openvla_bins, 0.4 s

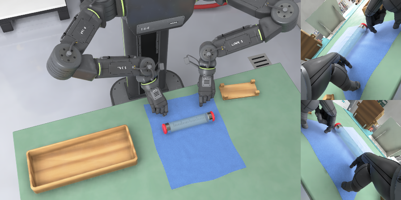R 36 36 1406, -1 55 83, 55 70 -46, 29, tips 13 11 104, 13 67 105, 5 37 63, -8 34 56, -18 33 50. L 200 -5 1433, -1 54 84, 2 -84 54, 28, tips 13 -11 105, 13 -67 105, 5 -37 63, -8 -34 55, -18 -33 50. Base. Camera 1207, 0 -55 -83

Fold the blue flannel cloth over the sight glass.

129 127 129 128 128 128 91 128 128 128 128 128 128 128 128 128 128 128 128 128 128 128 128 128 128 128 128 128 89 128 128 128 128 128 128 128 128 128 128 128 128 128 128 128 128 128 128
